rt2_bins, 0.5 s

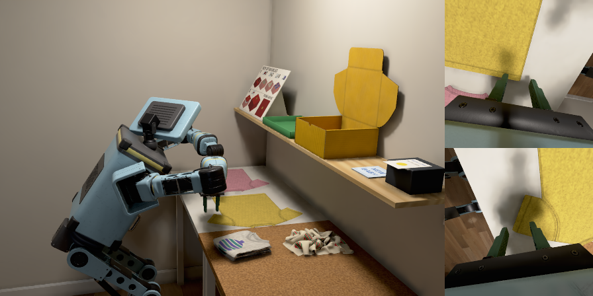R 411 -144 858, -1 -1 -100, 100 0 -1, 45. L 485 105 858, 0 1 -100, -100 1 0, 44. Base. Camera -6 -1941 1636, 24 94 -25, 97 -25 1

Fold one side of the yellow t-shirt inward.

0 128 128 101 128 128 128 151 128 128 101 128 128 128 152 128 128 128
